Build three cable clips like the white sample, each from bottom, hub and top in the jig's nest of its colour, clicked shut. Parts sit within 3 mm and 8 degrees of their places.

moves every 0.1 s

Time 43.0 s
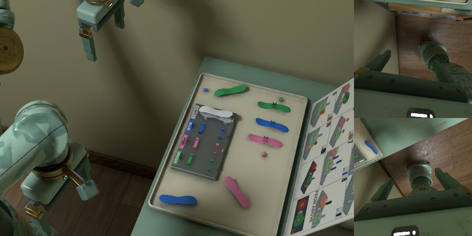C552 R447704364500600500454500411110e397654312 L457706471501600500453500412110e397645512

hold
B500501496
B500505486
B501510473
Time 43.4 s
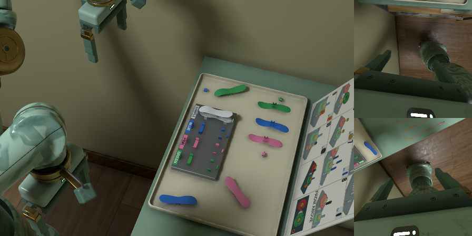C552 R446704363500600500451500413110e396654311 L459706469501600500451500413110e399645512

R500500501 L500500500 B502514459
B503518447
B503522437
B503524431
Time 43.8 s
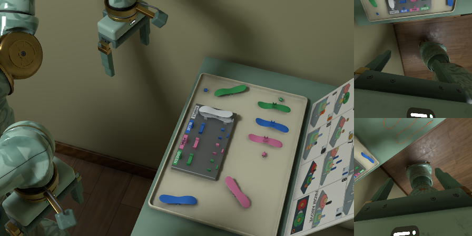C552 R442704354500600500438500422110e385654311 L472706456501600500437500422110e418645509

B503525426
B504526424
B504526424
B504525428
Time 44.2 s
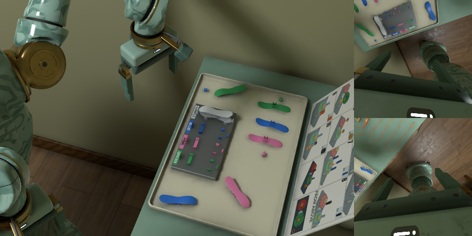C552 R433704342500600500422500437110e368654314 L485706436500600500422500438110e444645499

B503523433
R499499500 B503520442
B502516453
B501512466
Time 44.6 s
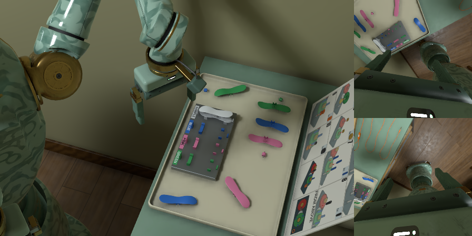C552 R426704336500600500413500451110e356654318 L492706419500600500413500451110e464645488

B501507479
hold
hold
hold
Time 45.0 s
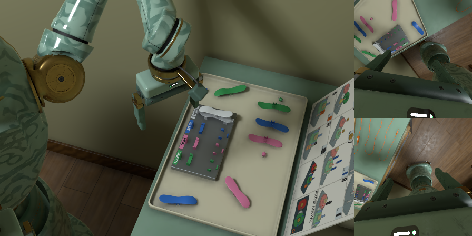C552 R424704335500600500412500453110e354654319 L493706417501600500412500453110e467645485

hold
hold
hold
L509505506500497500460e508512506
L519511512500493500460e517525512
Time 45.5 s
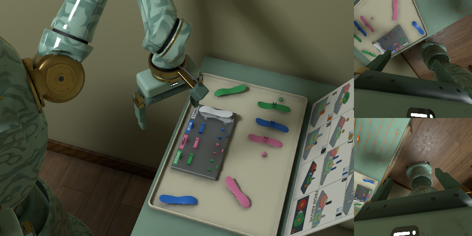C552 R424704335500600500412500453110e354654319 L494706417501600500412500452095e468647486

L530517518500491500460e518530514
L536521522500490500460e513525512
L540524525500490500462e509520509
L543527527500490499500e509518507
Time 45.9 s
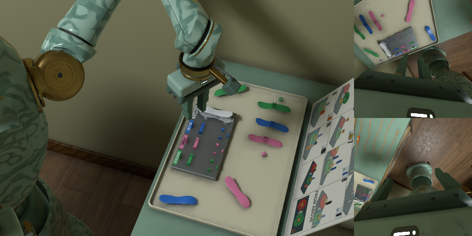C552 R424704335500600500412500453110e354654319 L509715426499600499420499440027e475658491

L545528528500489499500e510518504
L546529528500488499500e512518502
L545530527501488499500e513517499
L544530527501489499500e515517497
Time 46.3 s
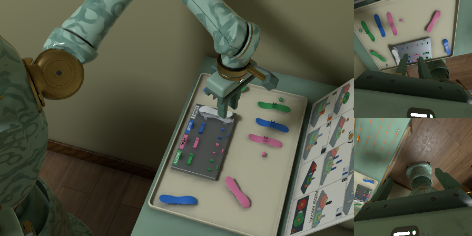C552 R425704335500600500412500453110e354654319 L528728437500600499431499428027e480665491

L544532527500489499500e516518496
L543532526500488499500e517519494
L542535526500488499500e519521492
L540536525500489499500
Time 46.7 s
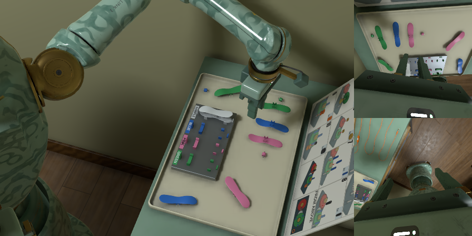C552 R424704335500600500412500453110e354654319 L546742448499600499444499417027e487674489

L535537522501490499500
L529537518501490499500
L519531511501490499500
L510523507500491498500
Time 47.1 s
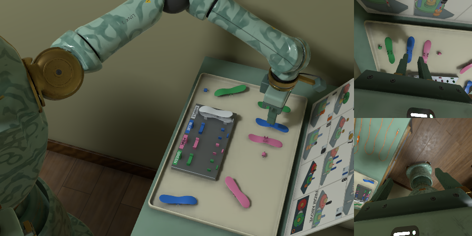C552 R425704335500600500412500453110e354654319 L558757455499600500457499410027e495682483

L503512503
hold
hold
hold
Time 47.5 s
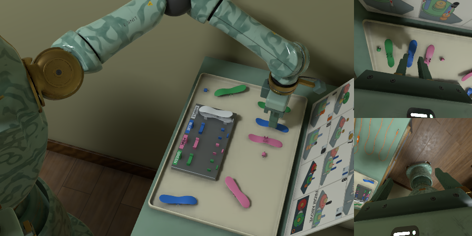C552 R424704335500600500412500453110e354654319 L559761456501600499461500408027e495683483

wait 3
L500499501
hold
hold
L499499500
L499501500
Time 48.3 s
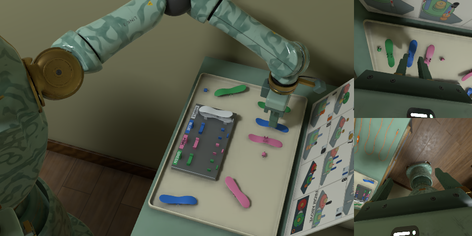C552 R425704335500600500412500453110e354654319 L559761456501600499461500408027e495682483

L498508503500499500500
L497516505
L498517504
L499513502
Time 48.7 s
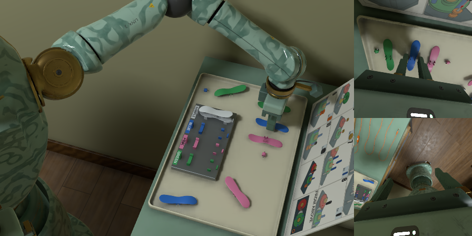C552 R425704335500600500412500453110e354654319 L558767457501600499461500408027e495683483

L499507501
hold
hold
L500499500500500500490
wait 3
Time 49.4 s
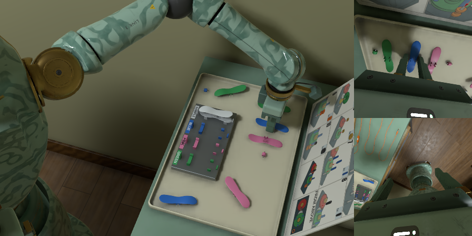C552 R425704335500600500412500453110e354654319 L558768457501600500461500408027e496684482

hold
hold
hold
L499499500500500500497
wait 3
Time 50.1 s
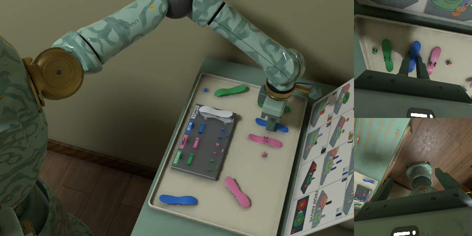C552 R424704335500600500412500453110e354654319 L558768457501600500461500408018e496684482

L500492501
L499482501
L495472499
L488467497500500501500e488488510
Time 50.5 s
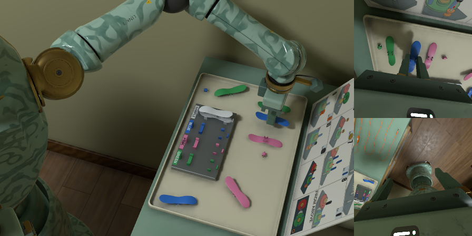C552 R425704335500600500412500453110e354654319 L557759457501600500462500408018e494681484

L472473494501499502500
L454484490501498502500
L444493488500498502500
L441497487500498503500
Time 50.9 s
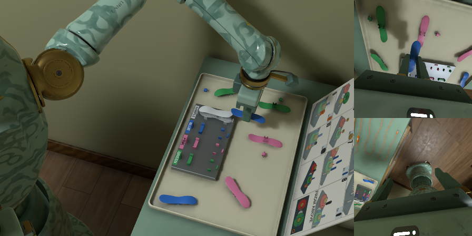C552 R424704335500600500412500453110e354654319 L538753453499600501464500407018e485672490

L445501488500498503500e478484511
L451503489500498503500e482488508
L462504492500498503500e489492504
L474505494500498503500e495495501
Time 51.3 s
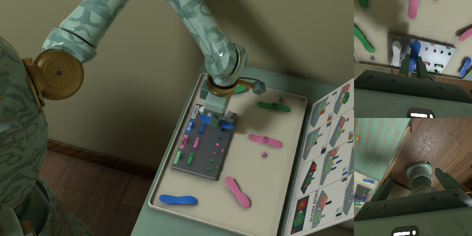C552 R424704335500600500412500453110e354654319 L520754449496600501466500406018e477666494

L487504497e499499500
hold
L499500500500500501500
hold
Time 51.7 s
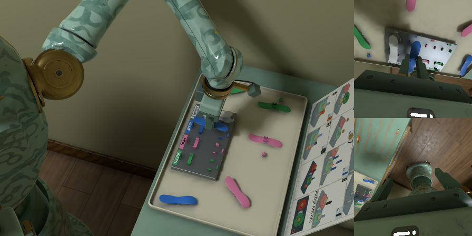C552 R424704335500600500412500453110e354654319 L518755449494600501467499406018e477665494

L500501501
L500508502500499500500
L499516503501499500500
L499516503
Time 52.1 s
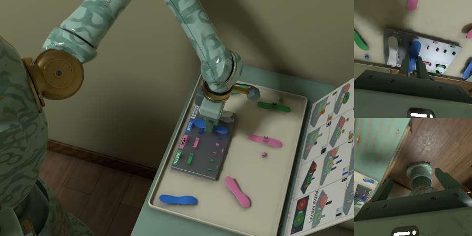C552 R424704335500600500412500453110e354654319 L518760450494600502468500405018e478666493

L499513502
L499508501
L499506500
L500503500
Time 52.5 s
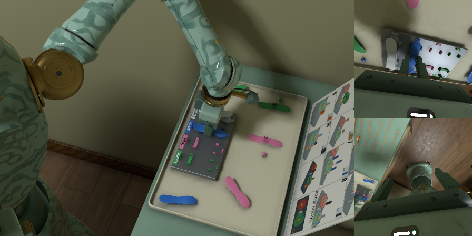C552 R424704335500600500412500453110e354654319 L518763450494600502468500405018e480668493

hold
hold
hold
L499500500500500500509
hold
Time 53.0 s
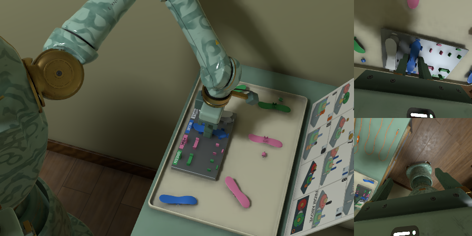C552 R424704335500600500412500453110e354654319 L518763450494600503468500405027e480668493

hold
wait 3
L500492500
L500484502500502500496
L500479509500512499500e485496509
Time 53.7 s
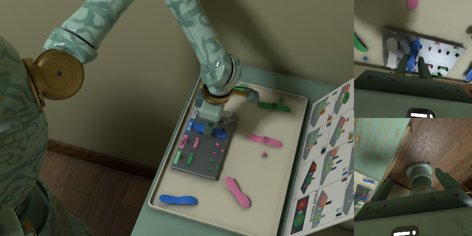C552 R425704335500600500412500453110e354654319 L518760450494600503467500406025e479667493

L499479519499524499500e478499515
L498485534498534498500e470504520
L498493546498539498500e464510524
L498499553499543498500e462518525
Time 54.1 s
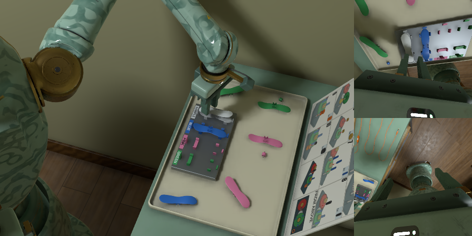C552 R424704335500600500412500453110e354654319 L518754463497600503429500429023e466668502

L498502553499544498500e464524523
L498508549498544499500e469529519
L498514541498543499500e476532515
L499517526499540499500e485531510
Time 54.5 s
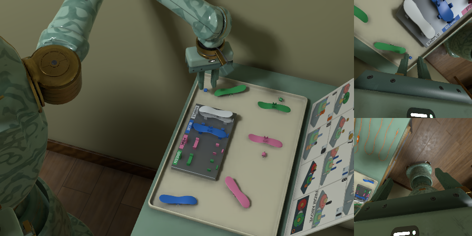C552 R424704335500600500412500453110e354654319 L517757484500600500401500486023e453680510

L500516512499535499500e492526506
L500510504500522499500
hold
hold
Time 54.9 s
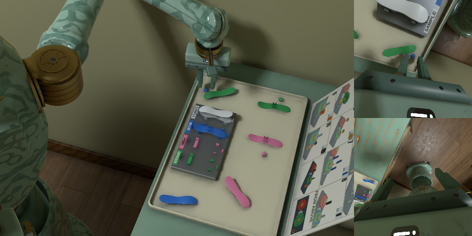C552 R425704335500600500412500453110e354654319 L517762487500600500402500519023e451688512

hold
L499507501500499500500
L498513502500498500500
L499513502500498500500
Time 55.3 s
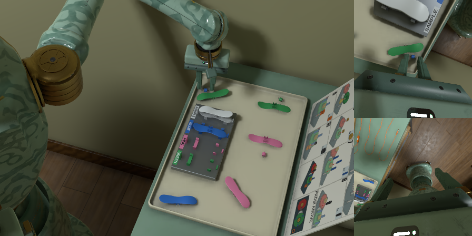C552 R424704335500600500412500453110e354654319 L517765488500600500402500517023e451689512

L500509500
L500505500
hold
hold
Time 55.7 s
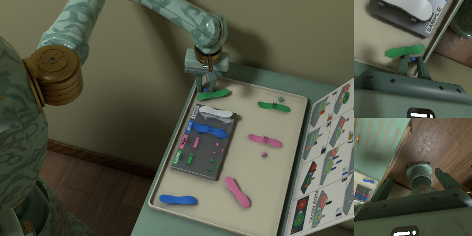C552 R424704335500600500412500453110e354654319 L517767488500600500401500516023e452690512

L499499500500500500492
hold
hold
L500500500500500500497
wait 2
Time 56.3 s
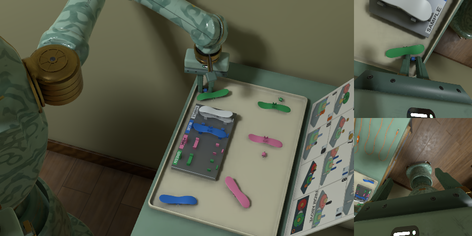C552 R424704335500600500412500453110e354654319 L517767488500600500401500516017e452690512

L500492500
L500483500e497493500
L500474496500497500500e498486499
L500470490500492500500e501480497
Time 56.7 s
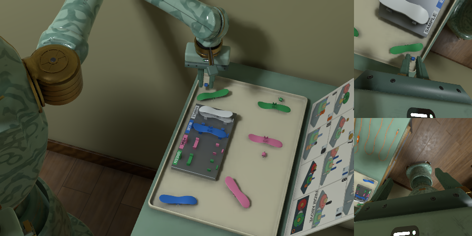C552 R424704335500600500412500453110e354654319 L517759486500600500401501513017e451686512

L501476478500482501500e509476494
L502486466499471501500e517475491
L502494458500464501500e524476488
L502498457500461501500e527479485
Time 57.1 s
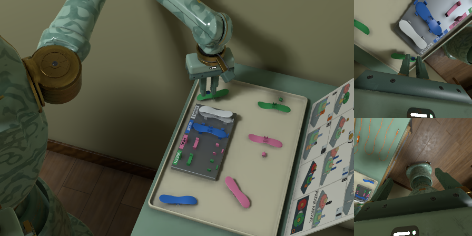C552 R424704335500600500412500453110e354654319 L517754472500600500404500471017e457676508

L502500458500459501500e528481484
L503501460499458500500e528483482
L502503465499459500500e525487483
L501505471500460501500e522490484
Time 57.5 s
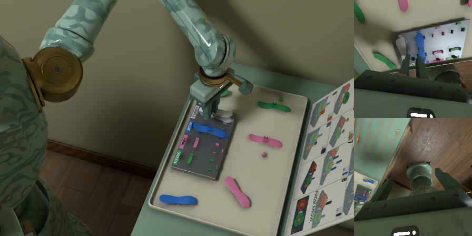C552 R424704335500600500412500453110e354654319 L518755455500600500438500422017e469669501

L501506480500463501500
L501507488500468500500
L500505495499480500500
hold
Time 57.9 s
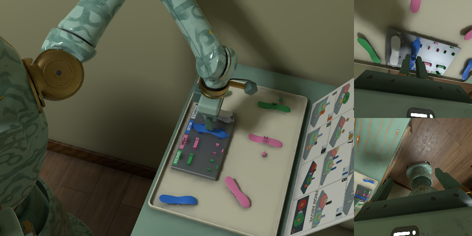C552 R424704335500600500412500453110e354654319 L518758451500600499471499404017e475666495

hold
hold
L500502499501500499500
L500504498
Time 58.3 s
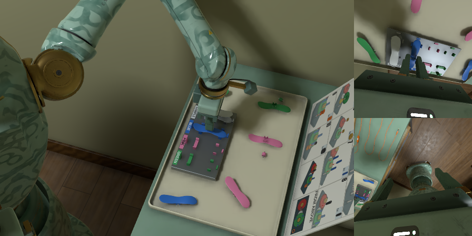C552 R424704335500600500412500453110e354654319 L519758450500600500471500404017e475666495

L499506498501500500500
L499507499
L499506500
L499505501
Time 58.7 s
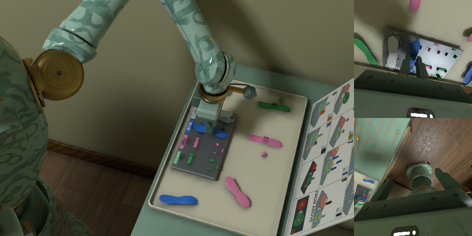C552 R425704335500600500412500453110e354654319 L518761450500600501471501404017e477667494

hold
hold
hold
L500500500500500500507
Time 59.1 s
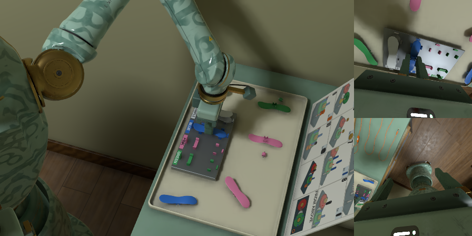C552 R424704335500600500412500453110e354654319 L518762450500600501471501404019e477667494

hold
hold
hold
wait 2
L500494500
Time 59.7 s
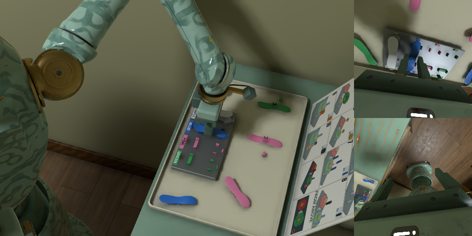C552 R424704335500600500412500453110e354654319 L518762450500600501471501404024e477667494

L499489499500500500503e496498502
L496484493500498500500e496495501
L493482484500496500500e499493497
L488487471500495500500e508494491
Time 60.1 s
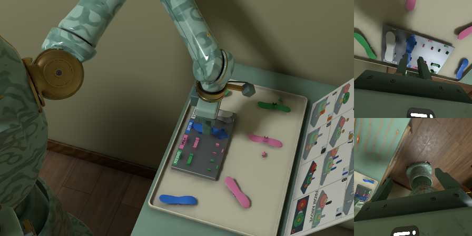C552 R424704335500600500412500453110e354654319 L516755445500600501475501403027e476665494

L483493458500495500500e517498486
L480497450500494500500e525502481
L478499446500494500500e531508477
L477500445499494500500e534515473
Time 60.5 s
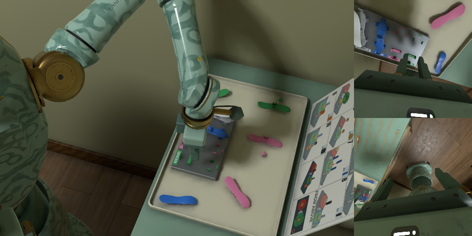C552 R424704335500600500412500453110e354654319 L507754423501600501483501401027e485665486

L478502446499494500500e536524472
L480507450499494500500e536534472
L483512457499494500500
L489516471499494500500
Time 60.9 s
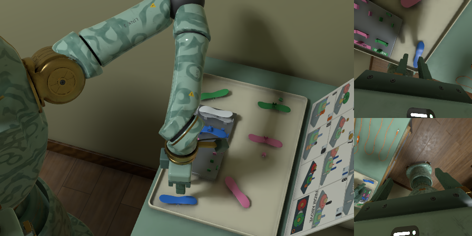C552 R425704335500600500412500453110e354654319 L499758404500600500492500400027e500679474

L494517485499495500500
L497511494
hold
L500500500
hold
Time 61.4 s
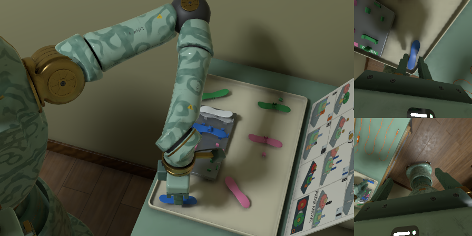C552 R424704335500600500412500453110e354654319 L498762401500600500495500400027e503686471

L500501501
L499506500
L498511499500499500500
L499512499
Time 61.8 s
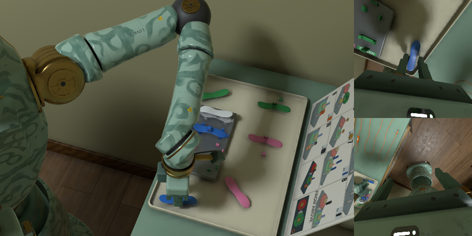C552 R424704335500600500412500453110e354654319 L498765401500600500496500400027e504688470

L500509499
L500504500
L499501500
hold
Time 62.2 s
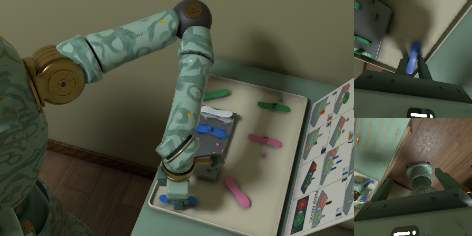C552 R424704335500600500412500453110e354654319 L498767401500600500496500400027e504690470

hold
L500499500500500500484
hold
hold
